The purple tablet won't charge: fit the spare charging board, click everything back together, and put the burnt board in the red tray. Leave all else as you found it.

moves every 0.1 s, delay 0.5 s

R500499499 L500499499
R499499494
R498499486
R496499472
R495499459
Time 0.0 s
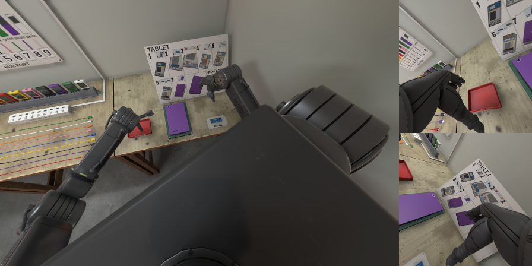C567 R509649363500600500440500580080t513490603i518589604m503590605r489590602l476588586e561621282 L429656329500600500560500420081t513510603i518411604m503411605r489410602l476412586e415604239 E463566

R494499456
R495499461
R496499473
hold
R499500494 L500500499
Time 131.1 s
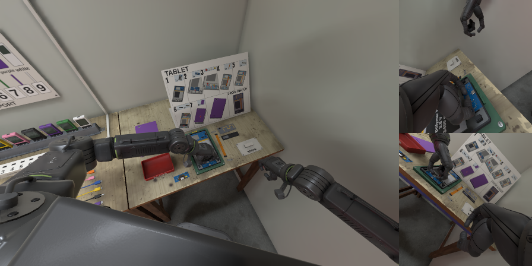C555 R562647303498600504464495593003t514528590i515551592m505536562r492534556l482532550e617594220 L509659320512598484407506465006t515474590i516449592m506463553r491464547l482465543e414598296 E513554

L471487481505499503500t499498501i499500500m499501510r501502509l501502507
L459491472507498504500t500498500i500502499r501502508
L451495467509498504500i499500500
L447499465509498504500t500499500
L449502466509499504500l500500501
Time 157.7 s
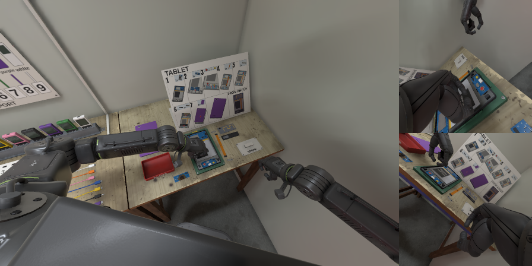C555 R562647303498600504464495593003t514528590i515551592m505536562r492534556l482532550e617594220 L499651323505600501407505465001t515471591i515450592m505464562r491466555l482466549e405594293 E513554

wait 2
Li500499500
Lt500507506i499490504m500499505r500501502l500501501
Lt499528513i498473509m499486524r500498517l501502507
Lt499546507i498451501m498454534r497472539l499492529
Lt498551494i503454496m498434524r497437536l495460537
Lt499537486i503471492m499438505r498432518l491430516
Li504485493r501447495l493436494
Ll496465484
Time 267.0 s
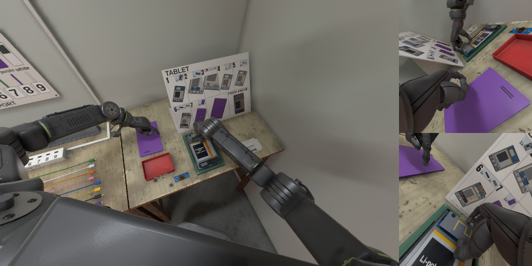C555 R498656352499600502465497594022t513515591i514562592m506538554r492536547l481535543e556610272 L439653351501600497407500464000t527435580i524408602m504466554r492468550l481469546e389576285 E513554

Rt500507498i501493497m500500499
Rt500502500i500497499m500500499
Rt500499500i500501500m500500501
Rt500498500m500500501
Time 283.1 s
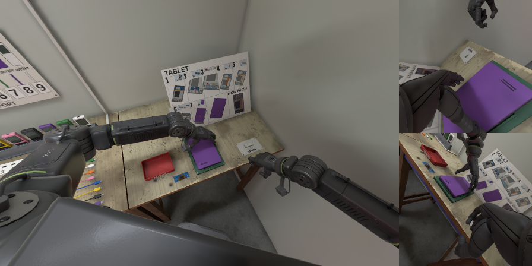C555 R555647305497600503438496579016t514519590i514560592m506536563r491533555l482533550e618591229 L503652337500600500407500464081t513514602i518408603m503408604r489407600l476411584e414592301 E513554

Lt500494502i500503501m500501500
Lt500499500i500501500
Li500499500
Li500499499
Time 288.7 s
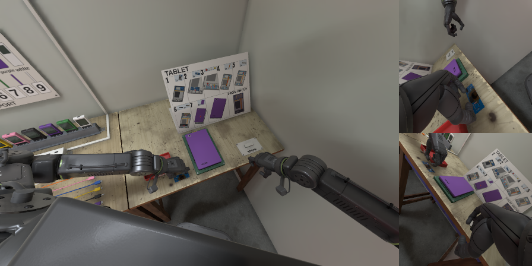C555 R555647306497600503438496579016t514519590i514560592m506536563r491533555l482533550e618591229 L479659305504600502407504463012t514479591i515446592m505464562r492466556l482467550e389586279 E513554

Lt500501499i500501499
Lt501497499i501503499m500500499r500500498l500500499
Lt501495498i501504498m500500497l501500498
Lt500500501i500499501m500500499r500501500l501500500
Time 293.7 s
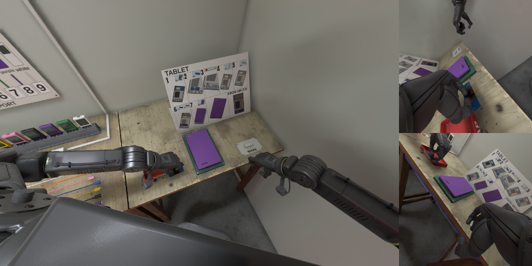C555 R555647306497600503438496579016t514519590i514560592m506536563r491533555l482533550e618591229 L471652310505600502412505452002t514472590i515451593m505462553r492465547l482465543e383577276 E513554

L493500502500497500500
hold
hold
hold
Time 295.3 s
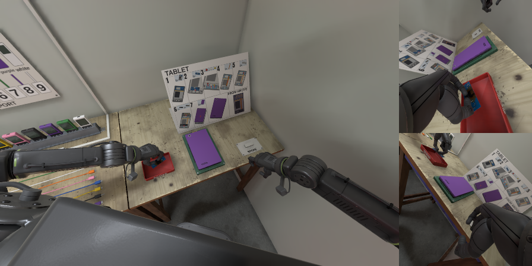C555 R555647306497600503438496579016t514519590i514560592m506536563r491533555l482533550e618592229 L455653318504600503426506433002t514472590i515451593m505462553r492465547l482465543e379570271 E513554

L500506499
hold
hold
L500500499
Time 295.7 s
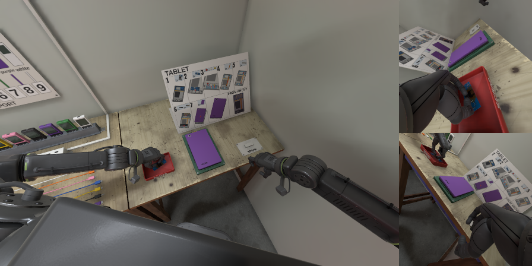C555 R555647306497600503438496579016t514519590i514560592m506536563r491533555l482533550e618592229 L455659317504600503426505433002t514472590i515451593m505462553r492465547l482465543e381575271 E513554

hold
hold
Lt501495497i501505497
Lt500501500i500501500
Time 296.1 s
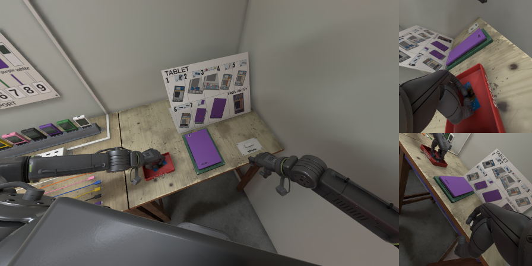C555 R555647306497600503438496579016t514519590i514560592m506536563r491533555l482533550e618592229 L455661317504600503426505433002t514472590i515451593m505462553r492465547l482465543e381577272 E513554

Li500499500
Lt500502500i500498500
L500495499
L500488499t500501500
L500479499t500499500i500499500m500501503r500500501l500501502
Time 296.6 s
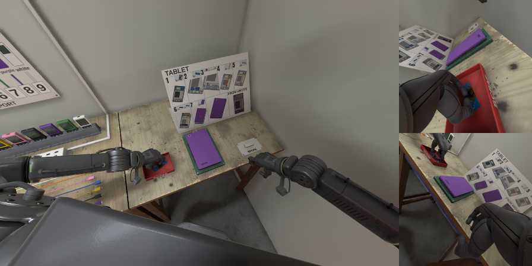C555 R555647306497600503438496579016t514519590i514560592m506536563r491533555l482533550e618592229 L455662317503600503426505433002t514472590i515451593m505462553r492465547l482465543e381577272 E513554

L500471498m500500505r500502503
L502468494i500500499m500500505r500501505l501502504
L505468486m500500505r500501503l500500503
L510469476t500505500i499495499m500501504r500500502
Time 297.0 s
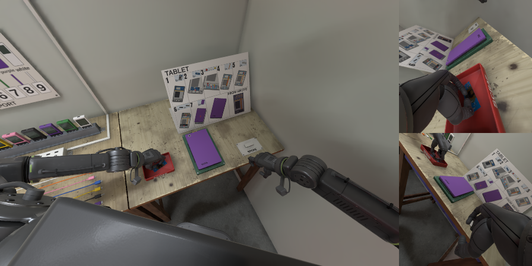C555 R555647306497600503438496579016t514519590i514560592m506536563r491533555l482533550e618591229 L455661317503600503426505433005t514473590i515450593m505462553r492465547l482465543e381576271 E513554

L514470464t500510501i499489500m500500502r500500502l500500502
L515473460t499514500i498485500m500500502
L513478464t499511500m500500502
L509485474r500500502l500500501
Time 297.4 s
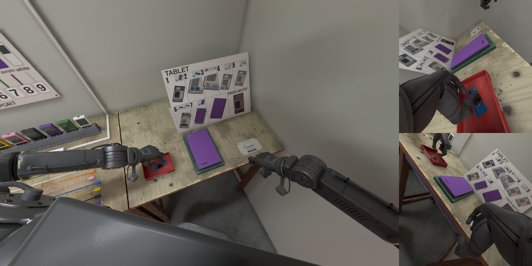C555 R555647306497600503438496579016t514519590i514560592m506536563r491533555l482533550e618592229 L455653317503600503426505433004t514472590i515449592m505462557r492466550l482466545e379571271 E513554

L505492486
hold
Ll501501501
hold
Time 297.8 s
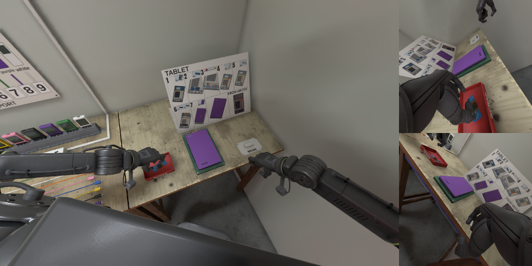C555 R555647306497600503438496579016t514519590i514560592m506536563r491533555l482533550e618592229 L459642306503600504426505433020t514483591i514437592m505463561r492466553l482466549e377564268 E513554

hold
L500499499
hold
hold
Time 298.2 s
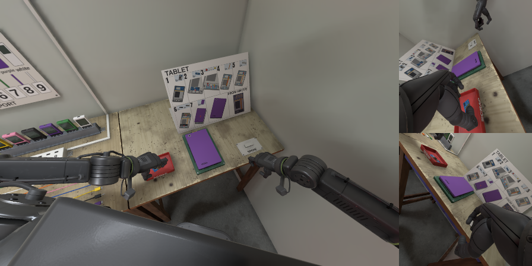C555 R555647306497600503438496579016t514519590i514560592m506536563r491533555l482533550e618592229 L461640301503600504426505433026t513487591i513434592m505463562r492466555l482466549e377563268 E513554

hold
hold
hold
hold
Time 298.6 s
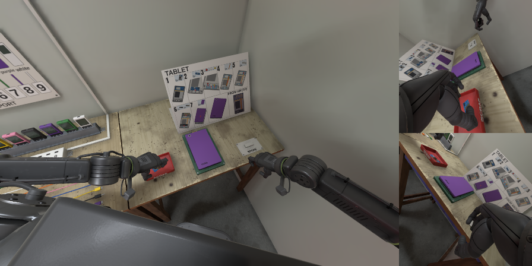C555 R555647306497600503438496579016t514519590i514560592m506536563r491533555l482533550e618592229 L461640301503600503426505433026t513487590i513434592m505463562r492466555l482467550e377563268 E513554

hold
hold
hold
hold
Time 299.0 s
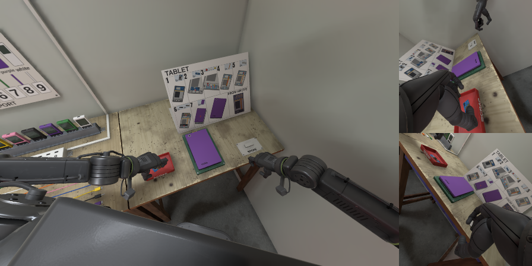C555 R555647306497600503438496579016t514519590i514560592m506536563r491533555l482533550e618592229 L461639301503600503426505433026t513487590i513434592m505463562r492466555l482467550e377563268 E513554

done
